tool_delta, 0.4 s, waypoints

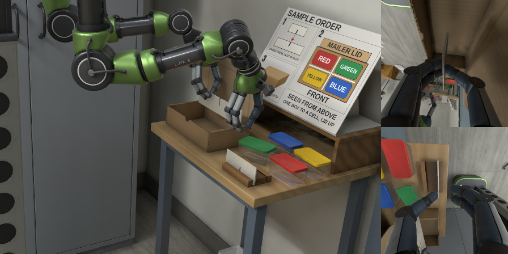R 173 546 1381, -5 100 -3, -78 -6 -62, 24, tips 0 -21 145, 12 19 146, -12 19 146. L 96 567 1667, 18 86 -47, 87 9 49, 0, tips 0 7 144, 12 -8 146, -12 -8 146. Base. Camera 706, 3 38 93, 100 -7 0

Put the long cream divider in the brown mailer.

R467479548495500513499t500500500i500500500m500500500 L563506472500500500500t500489495i500510496m500510496 B500500500
